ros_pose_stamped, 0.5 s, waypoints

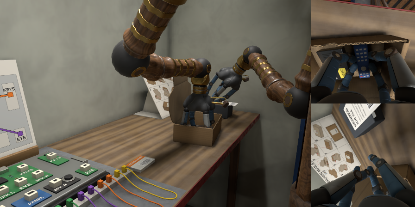R 703 -358 141, 63 17 -76, -55 78 -29, 0, tips 0 27 161, 32 5 189, -1 35 190, -32 4 190. L 549 -123 22, 0 0 -100, -97 22 0, 41, tips 0 32 176, 27 -14 173, 8 -29 174, -30 8 175. Base. Camera -272 620 401, 82 -53 -22, -54 -84 1
right_pose: {position: {x: 0.7027, y: -0.3582, z: 0.1406}, orientation: {x: -0.328, y: 0.878, z: -0.035, w: 0.348}}
right_gripper: {position: 0.0000}
right_thumb: {thumb_x: 0.0000, thumb_y: 0.0267, thumb_z: 0.1608}
right_index: {index_x: 0.0322, index_y: 0.0051, index_z: 0.1893}
right_middle: {middle_x: -0.0010, middle_y: 0.0351, middle_z: 0.1901}
right_ring: {ring_x: -0.0323, ring_y: 0.0036, ring_z: 0.1896}
left_pose: {position: {x: 0.5494, y: -0.1234, z: 0.0222}, orientation: {x: -0.623, y: 0.782, z: 0.001, w: 0.000}}
left_gripper: {position: 0.0412}
left_thumb: {thumb_x: 0.0000, thumb_y: 0.0318, thumb_z: 0.1757}
left_index: {index_x: 0.0270, index_y: -0.0138, index_z: 0.1732}
left_middle: {middle_x: 0.0079, middle_y: -0.0291, middle_z: 0.1743}
left_ring: {ring_x: -0.0296, ring_y: 0.0080, ring_z: 0.1745}
base: {forward: 0.0000, left: 0.0000, turn_left: 0.000}

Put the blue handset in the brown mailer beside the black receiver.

right_pose: {position: {x: 0.7030, y: -0.3582, z: 0.1403}, orientation: {x: -0.328, y: 0.878, z: -0.035, w: 0.347}}
right_thumb: {thumb_x: 0.0000, thumb_y: 0.0282, thumb_z: 0.1594}
right_index: {index_x: 0.0328, index_y: 0.0052, index_z: 0.1900}
right_middle: {middle_x: -0.0010, middle_y: 0.0322, middle_z: 0.1894}
right_ring: {ring_x: -0.0321, ring_y: 0.0036, ring_z: 0.1895}
left_pose: {position: {x: 0.5485, y: -0.1232, z: 0.0189}, orientation: {x: -0.622, y: 0.783, z: 0.001, w: -0.001}}
left_gripper: {position: 0.0484}
left_thumb: {thumb_x: 0.0000, thumb_y: 0.0358, thumb_z: 0.1756}
left_index: {index_x: 0.0300, index_y: -0.0141, index_z: 0.1738}
left_middle: {middle_x: 0.0080, middle_y: -0.0332, middle_z: 0.1744}
left_ring: {ring_x: -0.0333, ring_y: 0.0078, ring_z: 0.1751}
base: {forward: 0.0001, left: 0.0002, turn_left: 0.000}
